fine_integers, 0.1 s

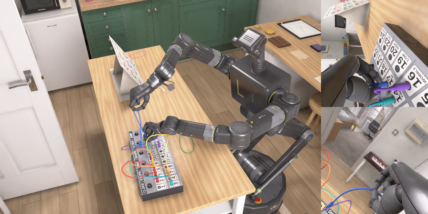R 711 -70 316, 34 -1 -94, 94 -2 34, 0, tips 17 40 107, 19 51 108, 7 45 63, -10 43 56, -22 42 51. L 668 -97 86, 59 -18 -79, 27 96 -1, 0, tips 11 -39 123, 24 -55 125, 5 -49 124, -10 -43 56, -22 -42 51. Base. Camera 1099 955 1213, -35 -70 -63, -87 49 -6
71119,-7017,31618,20483,20141,3510,0,1669,3957,10680,1918,5103,10792,690,4455,6329,-1015,4263,5552,-2189,4208,5076,66779,-9687,8588,3364,24632,-1308,0,1072,-3933,12342,2397,-5480,12536,534,-4931,12394,-976,-4259,5581,-2216,-4203,5086,0,0,0

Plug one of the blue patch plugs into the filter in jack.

71254,-7046,31582,20491,20146,3512,0,2109,6079,9161,2414,3210,9208,690,4457,6322,-1069,4210,5606,-2146,4206,5073,66879,-9572,8045,3427,24734,-1166,0,1622,-4783,12042,2247,-5230,12337,584,-5132,12294,-976,-4107,5784,-2115,-4050,5389,4,0,-2
